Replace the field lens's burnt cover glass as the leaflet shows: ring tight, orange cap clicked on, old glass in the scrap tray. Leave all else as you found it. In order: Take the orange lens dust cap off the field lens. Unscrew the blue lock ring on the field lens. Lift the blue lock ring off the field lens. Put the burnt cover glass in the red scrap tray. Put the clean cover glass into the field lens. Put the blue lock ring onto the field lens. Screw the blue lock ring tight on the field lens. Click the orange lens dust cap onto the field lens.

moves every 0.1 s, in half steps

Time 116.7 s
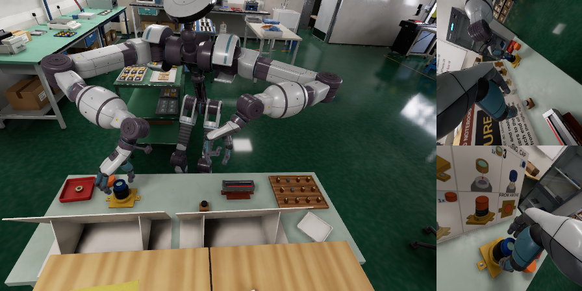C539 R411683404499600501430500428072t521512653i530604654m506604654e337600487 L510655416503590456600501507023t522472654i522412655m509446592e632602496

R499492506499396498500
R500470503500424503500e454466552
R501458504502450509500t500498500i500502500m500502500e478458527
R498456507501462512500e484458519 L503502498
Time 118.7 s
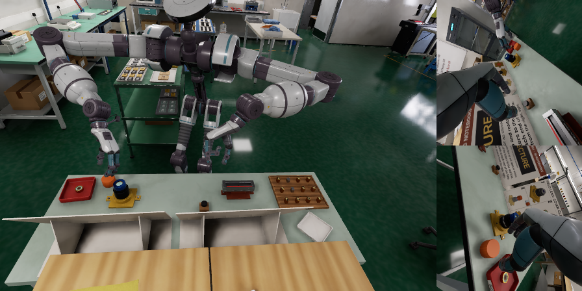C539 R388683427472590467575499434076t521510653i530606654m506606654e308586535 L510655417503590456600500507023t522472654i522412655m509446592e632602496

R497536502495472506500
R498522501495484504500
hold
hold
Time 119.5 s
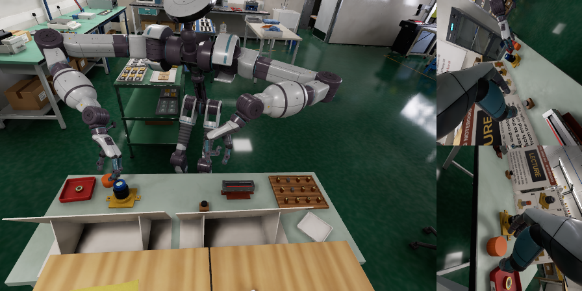C539 R388692428474588461583500445076t521510653i530606654m506606654e308590534 L510655417503590456600500507023t522472654i522412655m509446592e632602496

R498542497
R500538500
R498536501
R500522500
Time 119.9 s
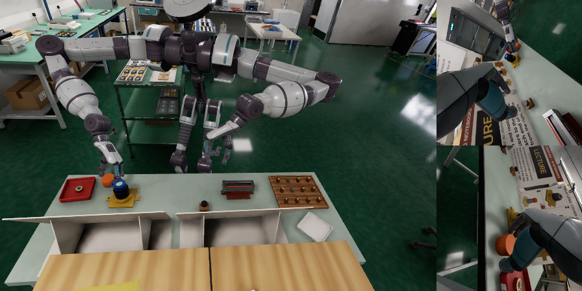C539 R387701428474588461583500445076t521510653i530606654m506606654e309596532 L510655417503590456600500507023t522472654i522412655m509446592e632602496

hold
hold
Rt500503500i500498500m500498500
Rt500506500i500494500m500495500
Rt500506500m500495500
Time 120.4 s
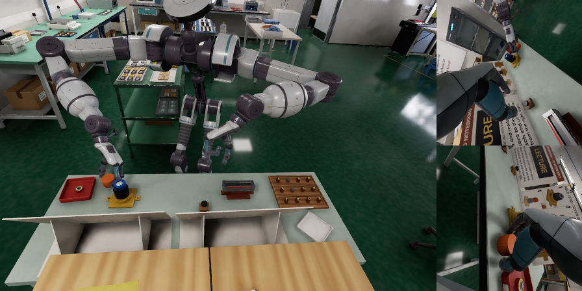C539 R387702427474588461583500445073t521511653i530605654m506605654e309596532 L510655417503590456600500507023t522472654i522412655m509446592e632602496

Rt500505500i500495500m500495500
Rt500504500i500495500m500495500
Rt500504500i500495500m500495500
Rt500504500i500495500m500495500
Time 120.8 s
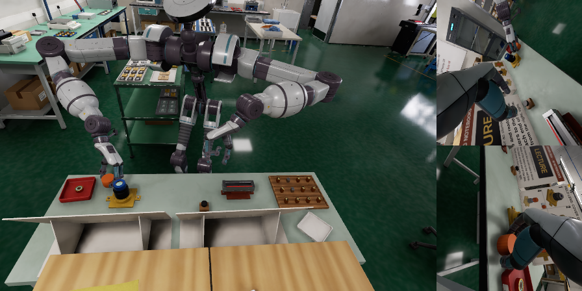C539 R387702427474588461583500445060t521518653i530598654m506598655e309596532 L510655417503590456600500507023t522472654i522412655m509446592e632602496

Rt500504500i500495500m500495500
Ri500495500m500495500
Rt500499500i500501500m500495500
Rm500495500
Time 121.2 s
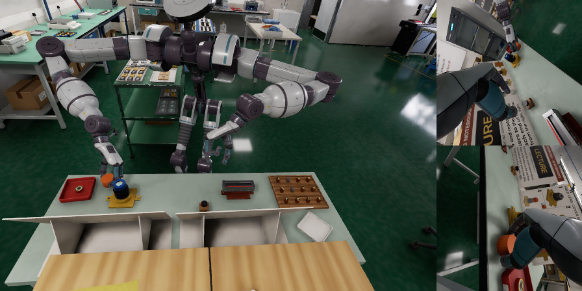C539 R387702427474588461583500445053t521519653i530594655m506591655e309596532 L510655417503590456600500507023t522472654i522412655m509446592e632602496

Rt500501500i500499500m500499500
Rt501514499i500491499m500497499
Rt502526496i499483497m500494498
Rt503534492i499479495m500490496
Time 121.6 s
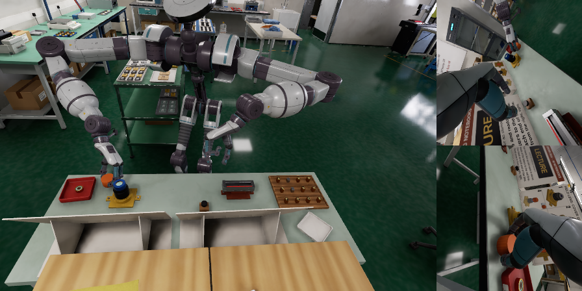C539 R387702428474588461583500445050t521521653i530593655m506590655e309596532 L510655417503590456600500507023t522472654i522412655m509446592e632602496

hold
Rt503533492i500477495m501488497
hold
hold
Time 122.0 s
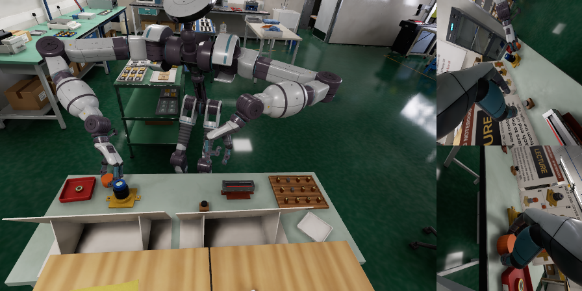C539 R387702427474588461583500445049t521522653i531592654m506590654e309596532 L510655417503590456600500507023t522472654i522412655m509446592e632602496

hold
R500470500500498500500e500468500
R501436502502494499500e497450510
R503408500502492499500e494446522
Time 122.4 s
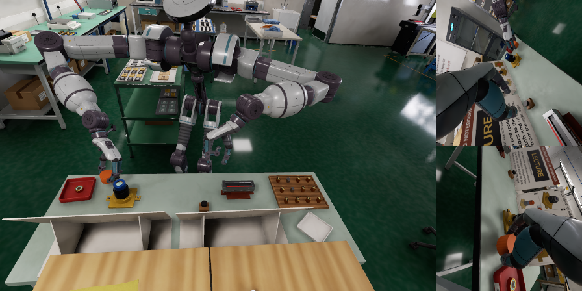C539 R387693428475589461585500447048t521522653i531592654m506590655e308591533 L510655416503590456600500507023t522472654i522412655m509446592e632602496

R504402499500492500500e495452524
R518400484500492500500e504450502
R535414466502490499500
R557442447503490500500
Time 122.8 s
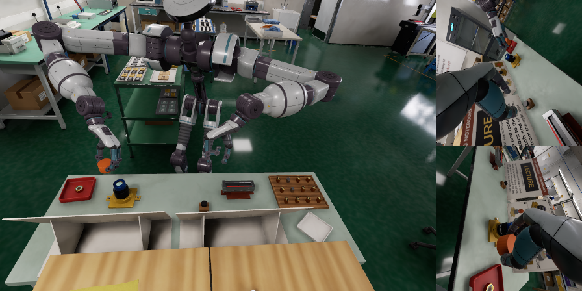C539 R392674423478588459588500453048t521522653i531592654m506590655e309581534 L510655417503590456600500507023t522472654i522412655m509446592e632602496

R570470434501490502500
R577488429500492500500e548480404
R569498432500492500500e548486411
R551512451500492500500e538496434
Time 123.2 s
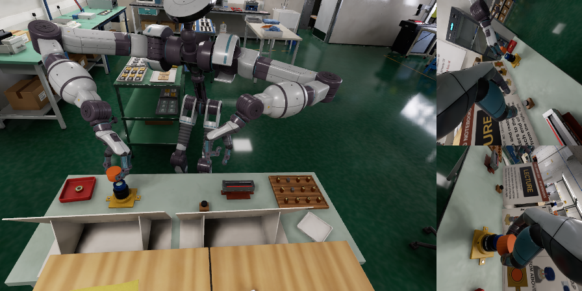C539 R408672408480589458591501458048t521522653i531592654m506590655e318575514 L510655416503590456600500507023t522472654i522412655m509446592e632602495

R531522471e525510456
R513516488497498500500 L498498501
R503514500499498498500
hold
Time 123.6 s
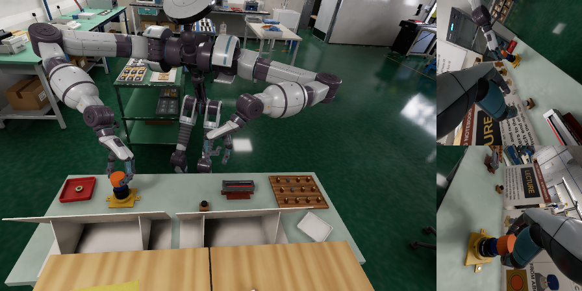C539 R411675406481588457592500460048t521522653i531592654m506590655e322577509 L510655416503590456600500507023t522472654i522412655m509446592e632603495

hold
hold
hold
R499516498
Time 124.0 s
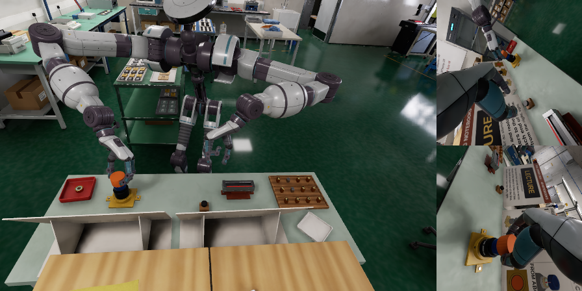C539 R411675406482589457592500460048t521522653i531592654m506590655e322577509 L510655417503590456600500507023t522472654i522412655m509446592e632603495

R499530498
R497536500
R499534498
R499528498
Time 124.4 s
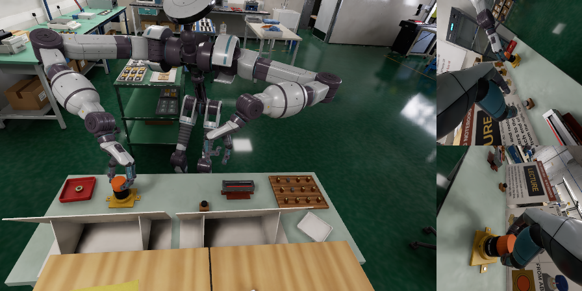C539 R410683406482589458592500460048t521522653i531592654m506590655e321582508 L510655417503590456600500507023t522472654i522412655m509446592e632603495

R500520500
R500514500
R498514501
R498520501
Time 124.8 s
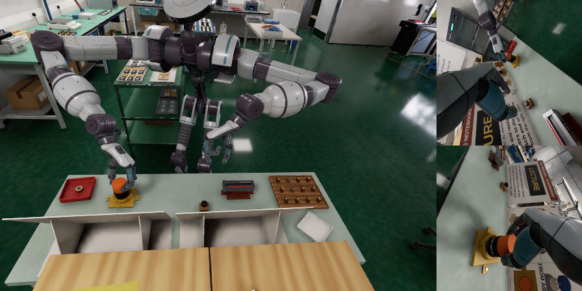C539 R411684406482588457592500460048t520522653i531592654m506590655e321584507 L510655417503590456600500507023t522472654i522412655m509446592e632603495

R500524500
R499522498
hold
hold
R497510500t502518497i499489498m500494498
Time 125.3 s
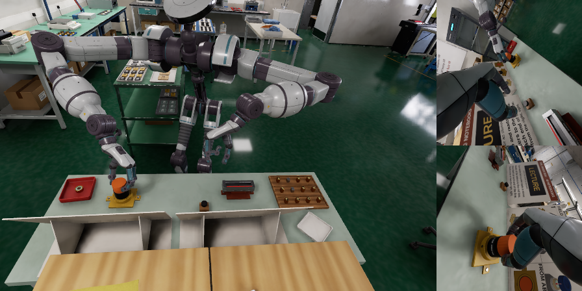C539 R411685406482588456592499460048t519522653i530591654m506589654e321586507 L510655417503590456600500507023t522472654i522412655m509446592e632603495

R497500500t501500500i500500501m500500501
R497498500t500499500i500501500m500501500
R497494500e506484495
R499470498t499500500i500500499
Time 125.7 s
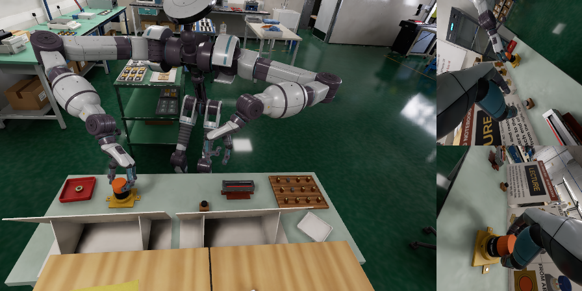C539 R411684406482589457592500460053t520520653i530594655m505592655e321584507 L510655417503590456600500507023t522472654i522412655m509446592e632603495

R500438500t500499500i500500499m500501500
R502412506t500496500i500504500m500505500
R503398510t501494500i500508501m500510500e501426522 Le501500502
R508394517t501492500i500511501m500512500e501424527
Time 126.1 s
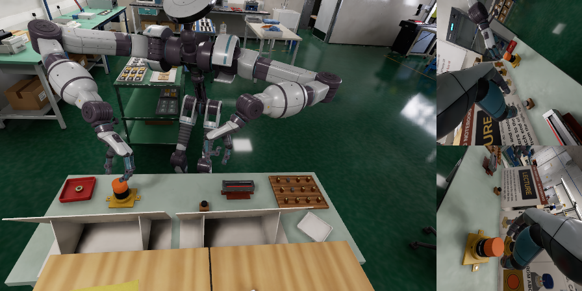C539 R411667407482588457592500460061t520516653i530598655m505597655e321572511 L510655417503590456600500507023t522472654i522412655m509446592e632602496

R509400518t501492500i499510500m500511500
R508420517t501495500i499505500
R506438511
R504466505
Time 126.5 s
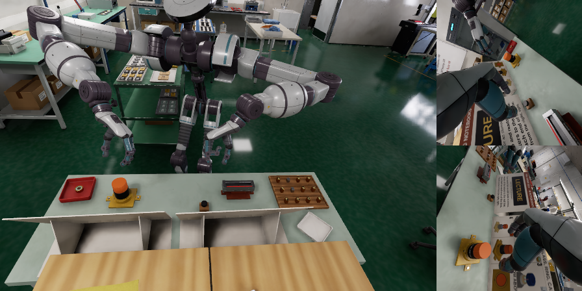C539 R412649410482588457592500460078t521509653i530607655m505607655e321562517 L510655417503590456600500507023t522472654i522412655m509446592e632602496

hold
hold
hold
hold
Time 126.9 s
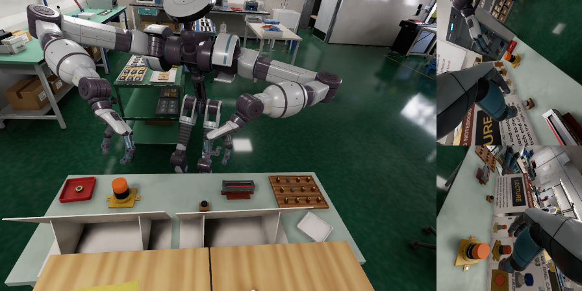C539 R412648410482588457592500460078t521509653i530607655m505607655e321561517 L510655417503590456600500507023t522472654i522412655m509446592e632602496

hold
hold
hold
hold
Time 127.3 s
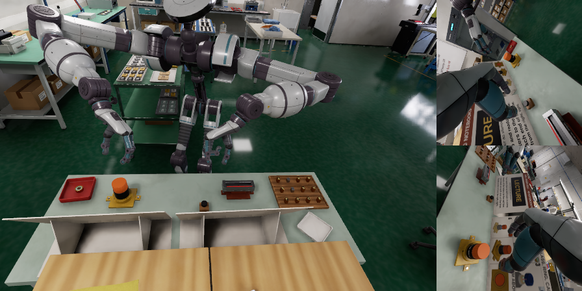C539 R412648410482588457592500460078t521509653i530607655m505607655e321561517 L510655417503590456600500507023t522472654i522412655m509446592e632602496

hold
hold
hold
hold
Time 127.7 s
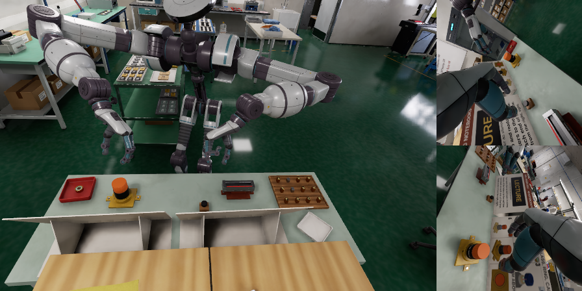C539 R412648410482588457592500460078t521509653i530607655m505607655e321561517 L510655417503590456600500507023t522472654i522412655m509446592e632602496

done
